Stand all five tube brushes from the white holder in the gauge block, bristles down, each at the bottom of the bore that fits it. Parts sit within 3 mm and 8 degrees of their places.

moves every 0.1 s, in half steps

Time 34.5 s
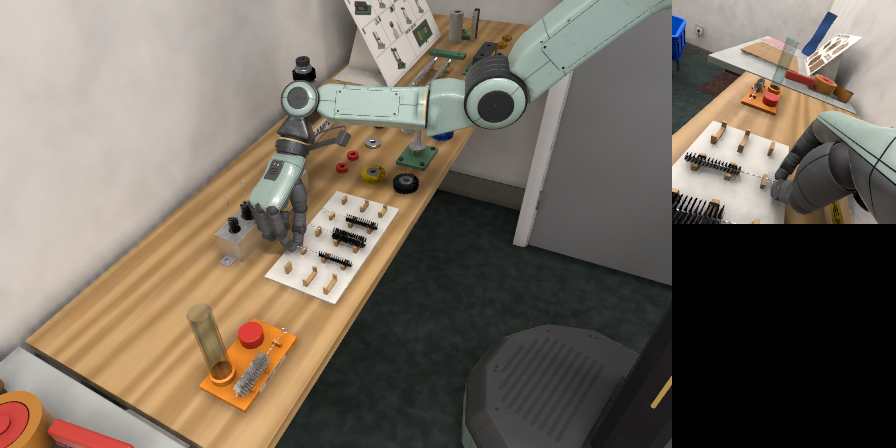C542 R467666423513597479435493425000t520547649i522566650m508552589r487548579e559606445

Rt500504500
Rt500502499i500498499
Rt501506498i501495498m500500497r500500498
Rt501509496i502491496m500499496r500500496
hold
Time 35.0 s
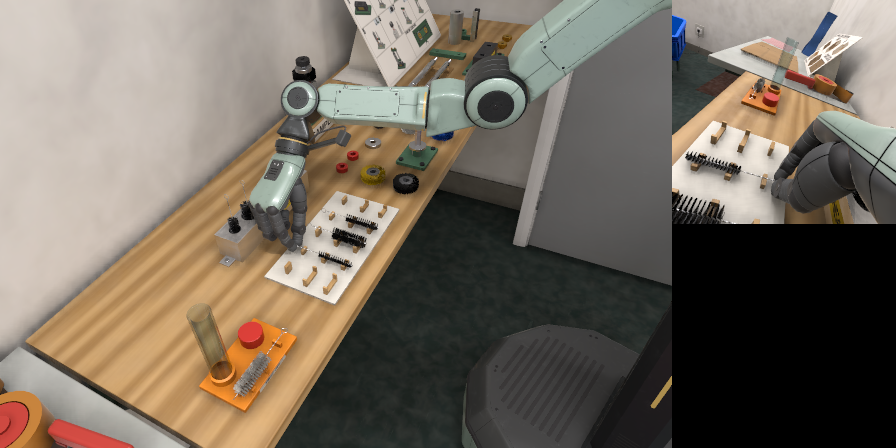C542 R467666423513597479435493425000t520549648i523564650m508552586r487549576e559606445

Rm500500496r500500496
R502492500m500500496r500500497
R502476500500502498500m500500496r500500497
R502458500503502503500m500500496r500501497
R502446498509500514500
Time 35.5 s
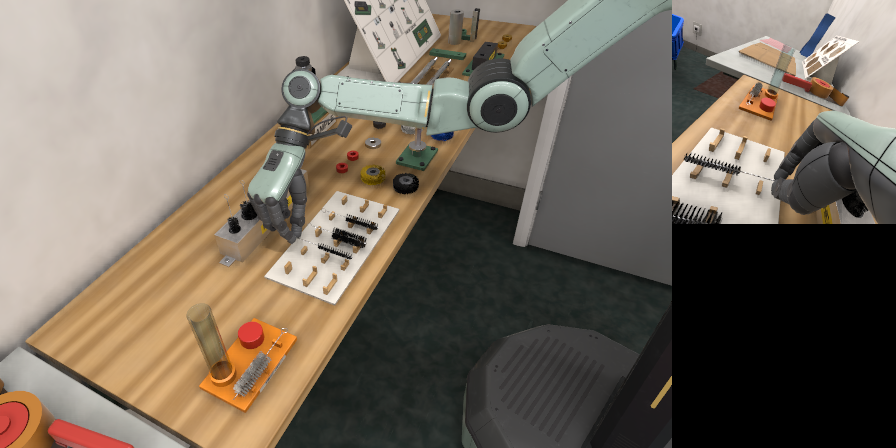C542 R467659424511598481434493425000t520549648i523564649m508552580r487549572e561607444

R504440499512500521500m500500496r500501497
R502436502513500523500
R498432508515498528500m500501497r500501497
R497436514516498530500
R494446517516500530500
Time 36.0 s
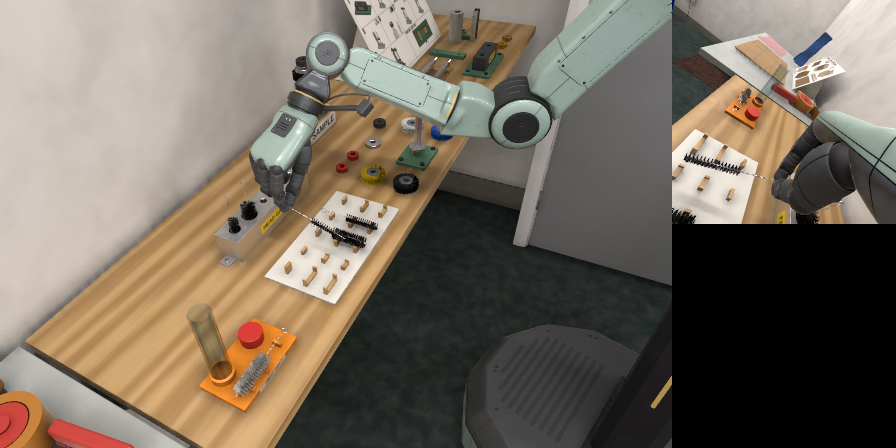C542 R466642426485599496437487423000t520549648i523564649m508553576r487551568e570614441

R492452521516500530500m500501499r499501499
R491458523516500530500
R493464525518498530500
R490470529518498530500
R488474528516500532500
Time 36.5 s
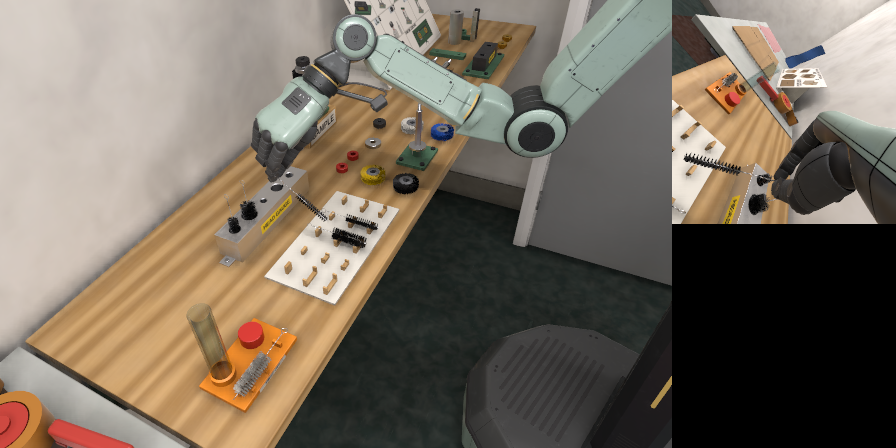C542 R462631434457589511442482420000t520549648i523564649m508554575r486551567e577619440

R488476528516500532500
R488480526518500530500
R488482526518500530500
R489486524518500532500
R489488522516500532500
